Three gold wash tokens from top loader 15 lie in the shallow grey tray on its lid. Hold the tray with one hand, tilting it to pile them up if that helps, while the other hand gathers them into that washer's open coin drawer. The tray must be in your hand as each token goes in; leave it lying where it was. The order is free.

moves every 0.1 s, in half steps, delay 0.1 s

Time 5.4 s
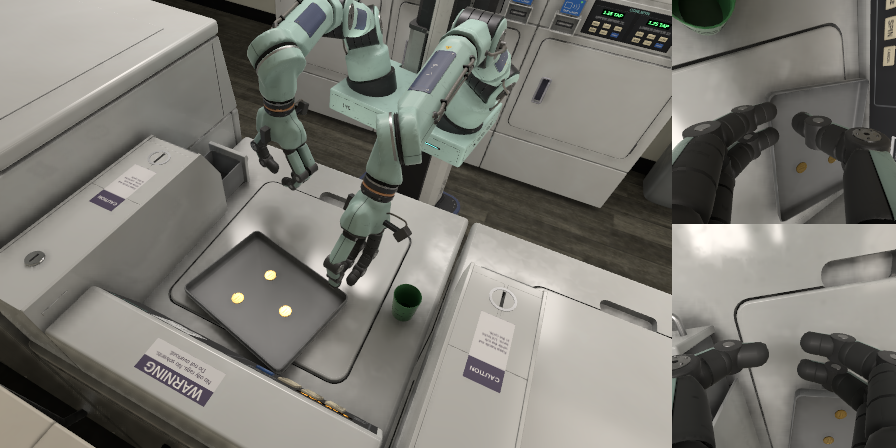C549 R478667426500600500578500438029t500474659i515525660m485525660e502612511 L512670363473591467444458429014t500520676i515483678m485483678e576599462

L498528507
L500540506
L500540503
L501532502
L500522500
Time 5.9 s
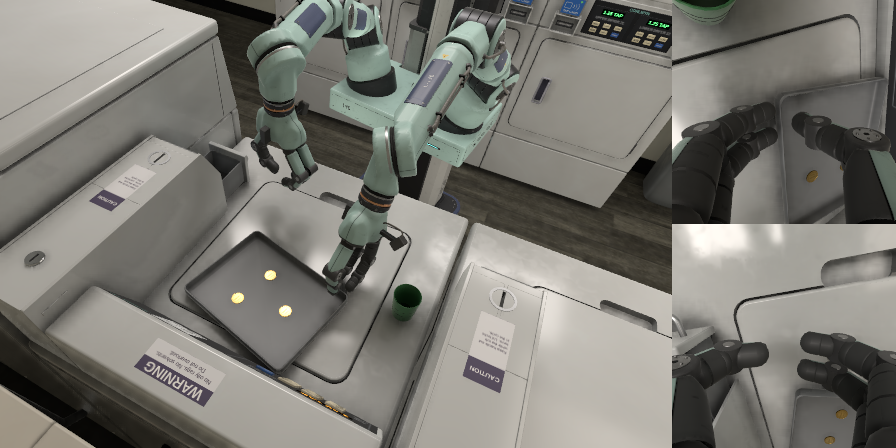C549 R478667426500600500578500437029t500474659i515525660m485525660e502612510 L512678364474591467443458429015t500520676i515482678m485482678e575599462

L500510500
hold
hold
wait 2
L500502500t500497500i500504500m500504500
L500504500t500496500i500505500m500505500
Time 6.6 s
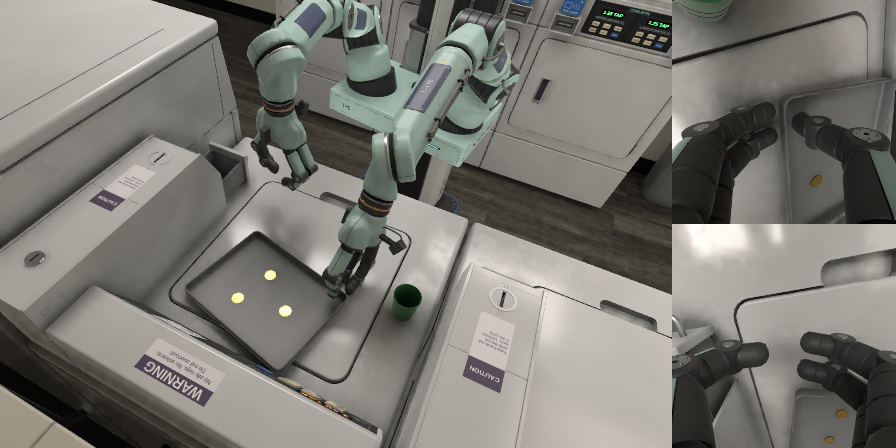C549 R478667426500600500578500437029t500474659i515525660m485525660e502612510 L512680364473591467443458429015t500520676i515482678m485482678e575600462

L500506500t500496500i500505500m500505500
L500504500t500496500i500505500m500505500
Lt500496500i500505500m500505500
Lt500501500i500505500m500505500
Lt500499500i500501500m500501500
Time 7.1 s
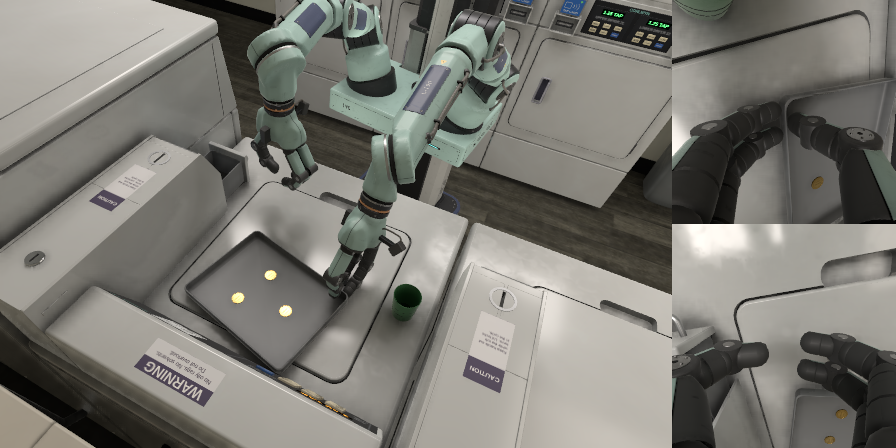C549 R478667426500600500578500437029t500474659i515525660m485525660e502612510 L512681364473591467443458429003t500515677i515489679m485489679e575600462

Lt500495498i500503498m500503498
Lt500490496i500504497m500505497
Lt500489496i500506497m500506497
L501500502t500491496
R501502502 L503498513i500507497m500507497
R503504500 L508496528
R503506500 L514496546
R504510499 L521496561
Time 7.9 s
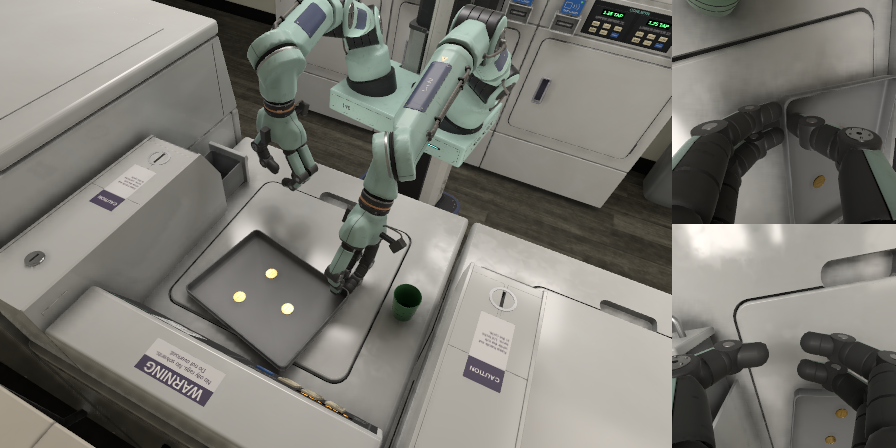C549 R479667426500600501578500437029t500474659i515525660m485525660e502612511 L512681367474591467443458429001t500513676i515489678m485490678e576597464

R504512499 L523498575
R506512500 L525498584e515440561
R504514499 L526498586502502499500e502444572
R504512499 L528498587e496450575
R504512499 L526498586e496454578
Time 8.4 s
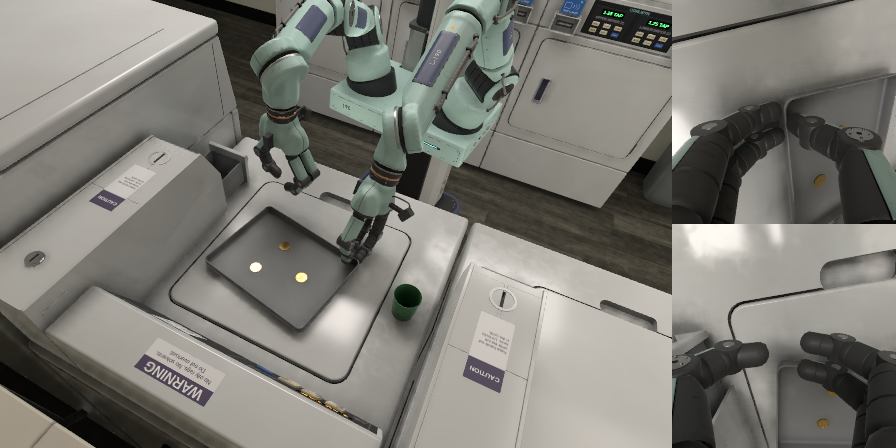C549 R480671426500600501578500437029t500474659i515525660m485525660e502611511 L518681387473590467443457430001t500513676i515489678m485490678e580582479

R506512500 L528500584e500460574
R504512499 L528498584e506462571
R504512499 L528500584e512466569
R504512499 L526498586e512468569
R504512499 L525498584e515472566
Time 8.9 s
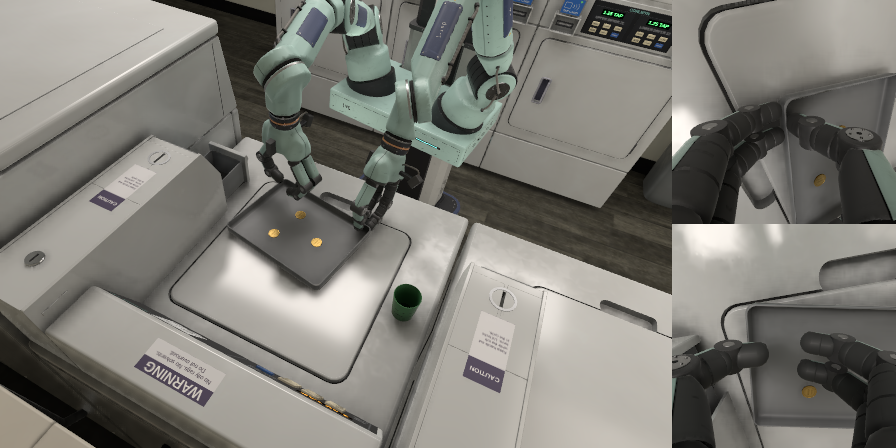C549 R481674426500600501578500437029t500474659i515525660m485525660e503610512 L525681410473591467443457430001t500513676i515489678m485490678e581570498

R504510499 L523498578e512476563
R503510500 L522502568e512482556
R503506500 L516502552
R502504499 L512502535
L506502516
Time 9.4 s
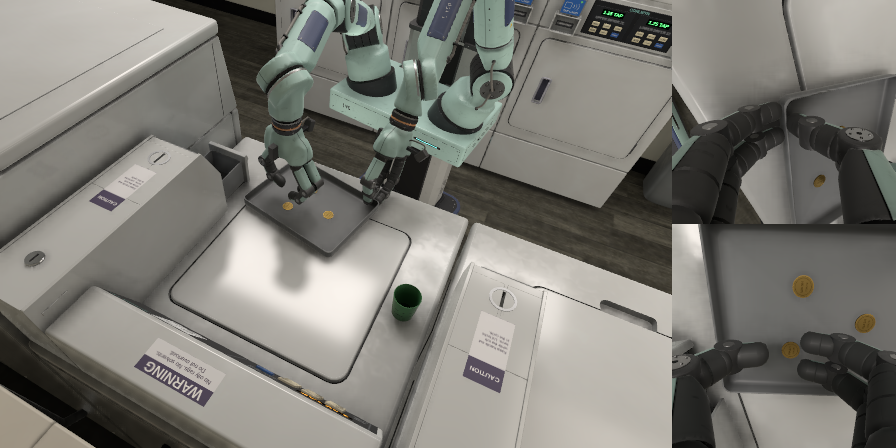C549 R482677426500600501578500437029t500474659i515525660m485525660e503609512 L531681430473591467443458430001t500513676i515489678m485490678e585564514

L502502506
hold
hold
R502514496500498500500
R502528493500496500500
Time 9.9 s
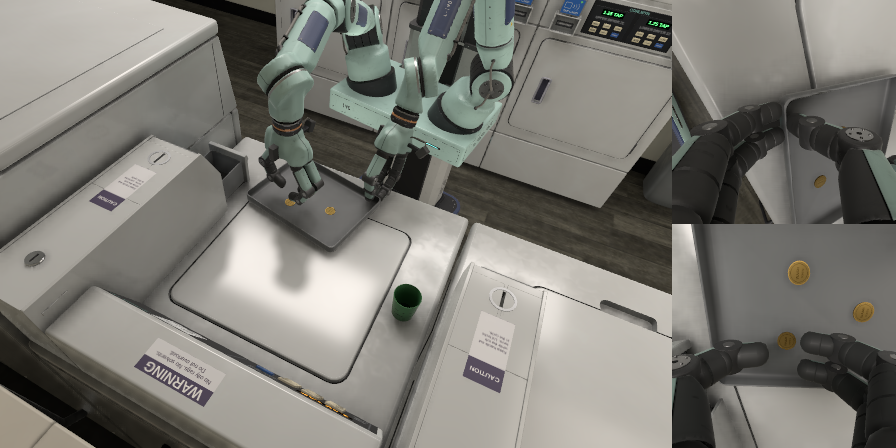C549 R482677426500600500578500437029t500474659i515525660m485525660e503609512 L532682432474591467443458429001t500513676i515489678m485490678e585564515

R503534495500496500500
R502530499
R500526500
R500520500
R500512500
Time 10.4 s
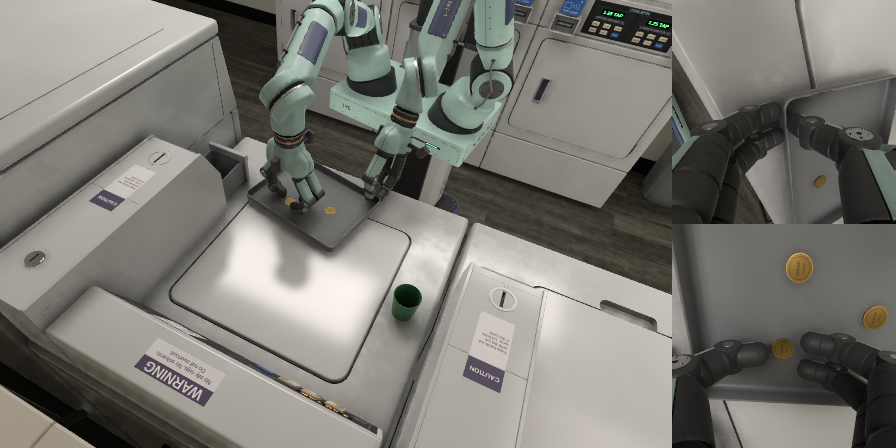C549 R483685425500600500579500439029t500474659i515525660m485525660e503611511 L532682432474591468443458429001t500513676i515489678m485490678e585564515

hold
Ri500500501m500500501
hold
Rt500501501i500499501m500499501
R498502501t500504500i500496500m500496500
Rt500505500i500495500m500495500
Ri500495500m500495500
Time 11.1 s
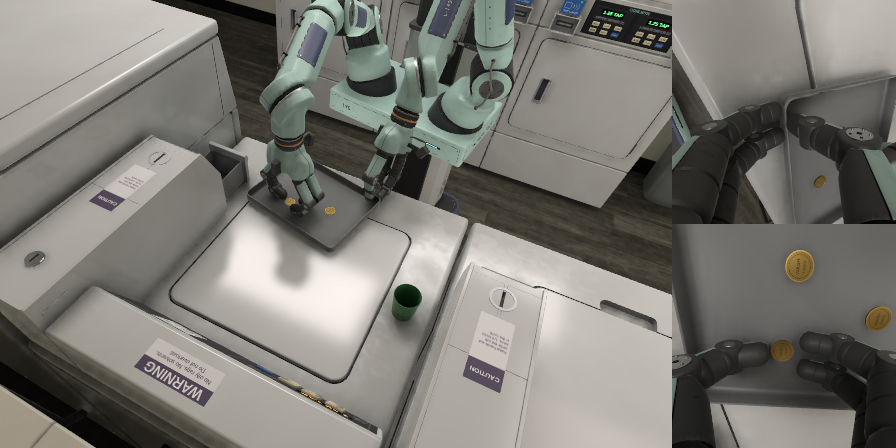C549 R483686425500600500579500439026t500475659i515523660m485523660e502611511 L532682432474591468443458429001t500514676i515490677m485490677e585564515

R500500500t500503500i500495500m500496500
Rt500503500i500495500m500496500
R500502500t500503500i500495500m500496500
Rt500503500i500495500m500496500
Rt500500501i500496500m500496500
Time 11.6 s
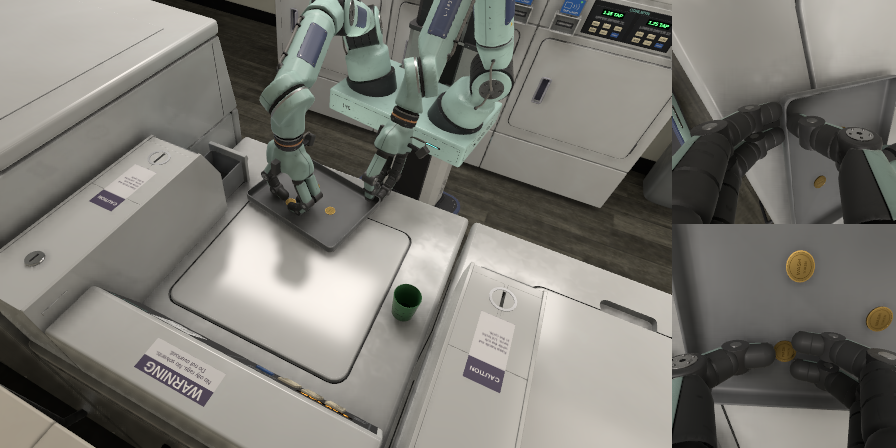C549 R483686425500600500579500439013t500481658i515516660m485517660e502611511 L532682432474591468443458429001t500514676i515490677m485490677e585564515

Rt500500499i500500499m500500499
Rt500502498i500499499m500499499
hold
Rt500504499i500498500m500498500
R499500498
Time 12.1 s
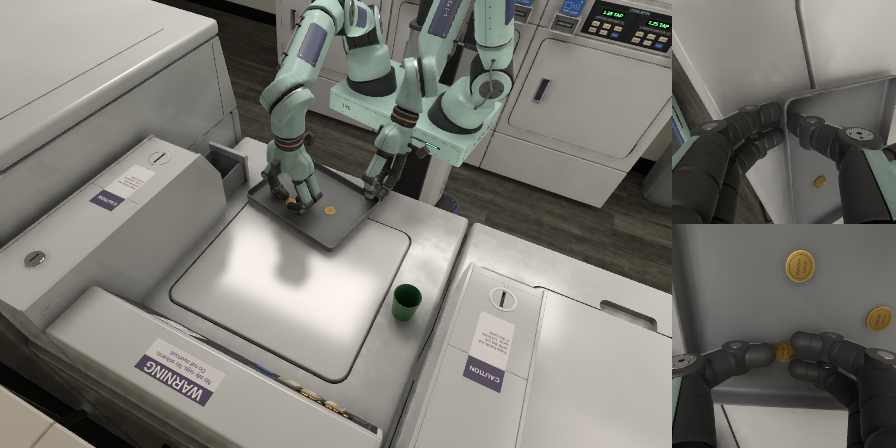C549 R483686425500600500579500439013t500480658i515515660m485516660e502611511 L532682432474591468443458429001t500514676i515490677m485490677e585564515

Lt500491496i500507498m500505498
hold
hold
R498492501
R498482501
R493462504498500501500
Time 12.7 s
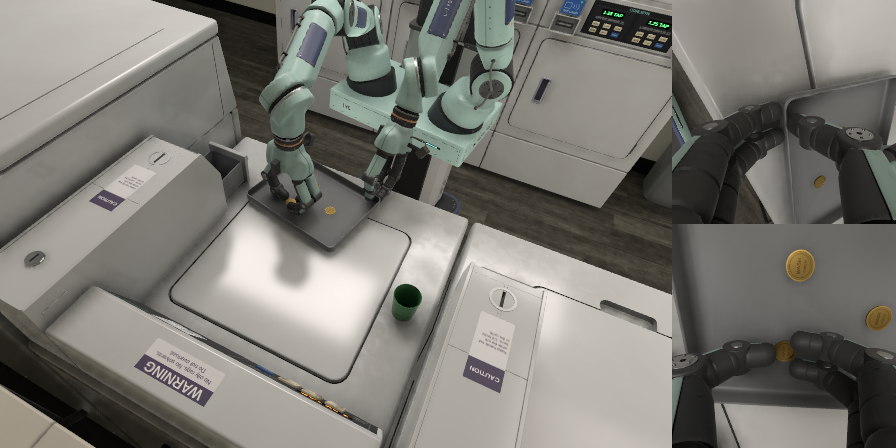C549 R482686425500600500579500439012t500481659i515515661m485516660e502611511 L532682432474591468443458429001t500513676i515490678m485490677e585564515

R482444507496502501500i500497498m500497498
R461428516496504501500
R437428522497504503500
R420438530497504503500
R410454533494504502500
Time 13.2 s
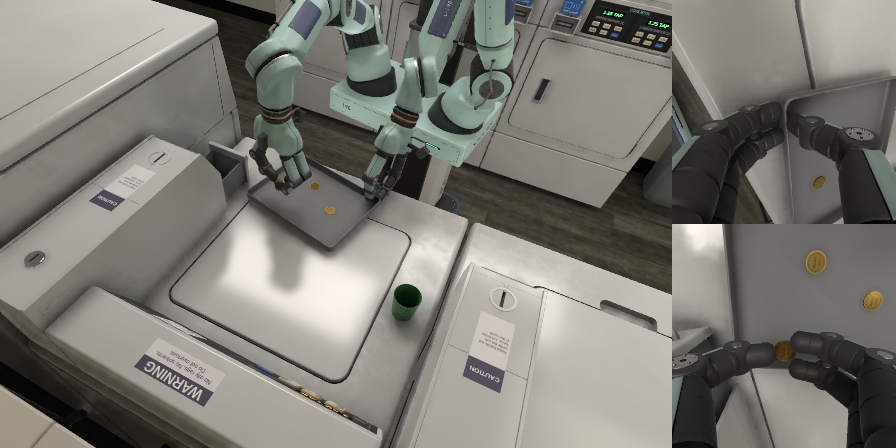C549 R474670428499600497578499437012t500481659i515515660m485516660e500606515 L532682432474591468443458429001t500513676i515490678m485490677e585564515

R402466537
R404480536497502503500
R417500529497504503500
R436518524497504503500
R462528514
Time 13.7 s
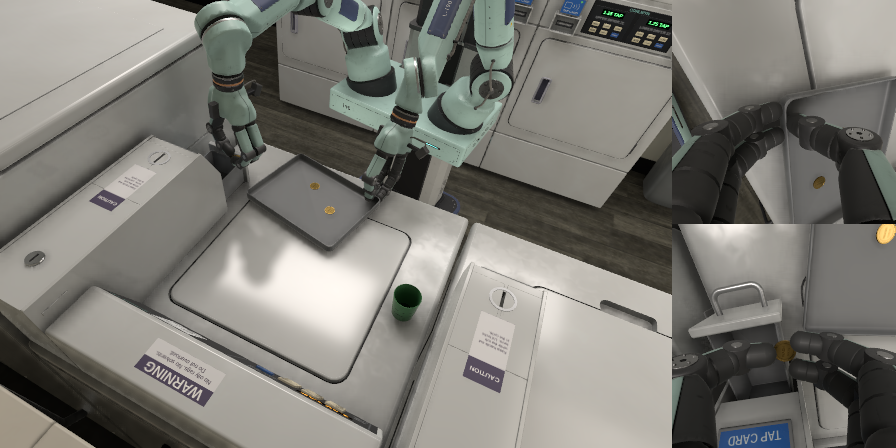C549 R449663436497600493576498435012t500481659i515515660m485516660e488604521 L532682432474591468443458429001t500513676i515490678m485490678e585564515

R484528506
R496518501
hold
hold
Rt500502499i500498499m500498499
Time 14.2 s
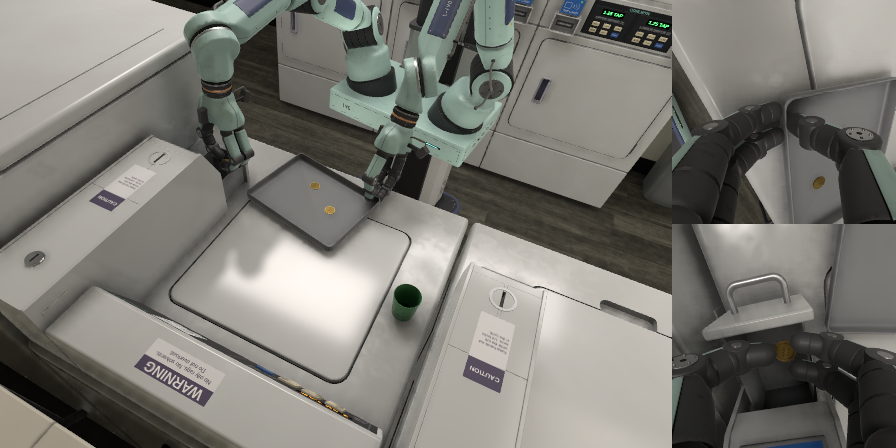C549 R444669438496600493576498434012t500481659i515515660m485516660e485604523 L532682432474591468443458429001t500513676i515490678m485490678e585564515

R500502500t500501500i500499500m500499500
R501500502t500499500i500501500m500501500
R501498502
R500496500t500498500i500502500m500502500
R500494500t500497500i500505500m500504500
R504486499t500494500i500508500m500507500
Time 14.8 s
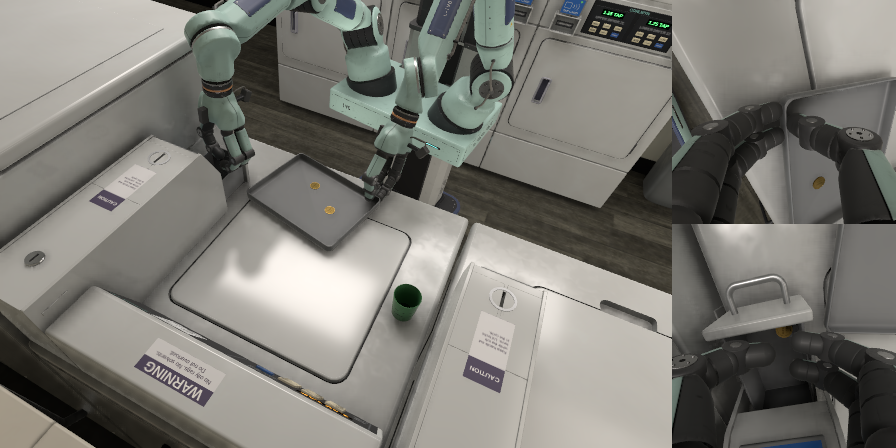C549 R444668438496600493576498435014t500480659i515516660m485517660e485604523 L532682432474591468443458429001t500513676i515490678m485490678e585564515

R515476495i500508500m500507500
R538474489500498500500i500505500
R562478480502498499500
R584486472504498499500
R597500469504498499500
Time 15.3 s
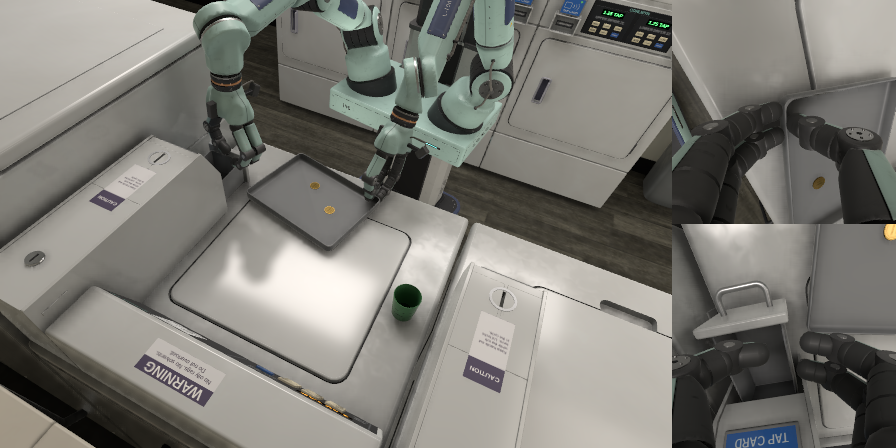C549 R452663436496600493576498435028t500474659i515524660m485524660e489602522 L532682432474591468443458429001t500513676i515490678m485490678e585564515

R602510468503496497500
R600514469503496497500 L500498500498500501500
R600520469503496497500
R602526468505498496500
R597532469505498496500
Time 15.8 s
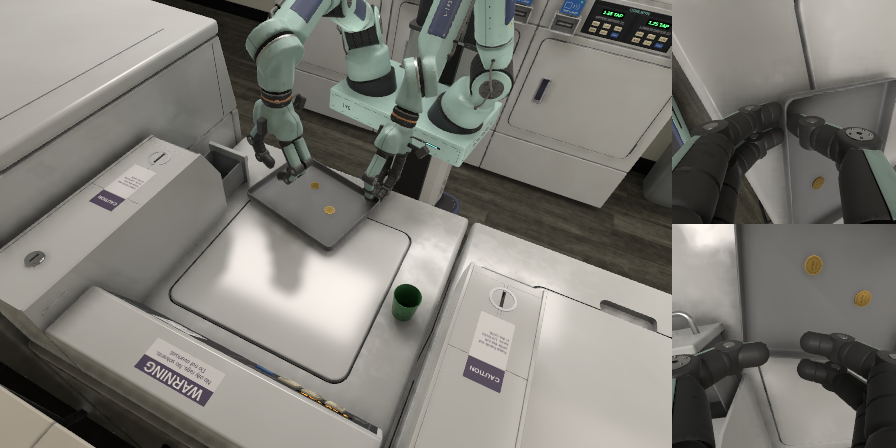C549 R479666428498600496578499437028t500474659i515524660m485525660e502603516 L532682432474591467443458430001t500513676i515490678m485490678e586564515

R593540470504496499500
R583550473503496497500
R571558478
R548558485
R529552491500500500500
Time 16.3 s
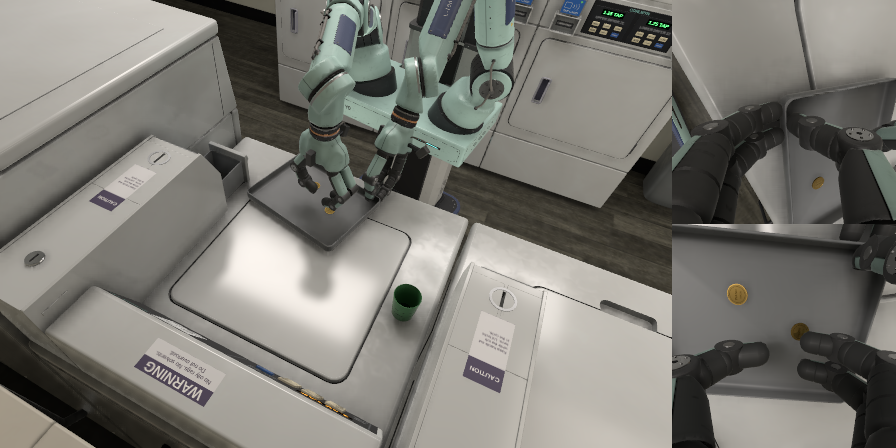C549 R502678421500600500579500439028t500474659i515525660m485525660e513611509 L532682432474591467443458430001t500513676i515490678m485490678e586564515

R512538495
R502524499
R498508501
hold
hold
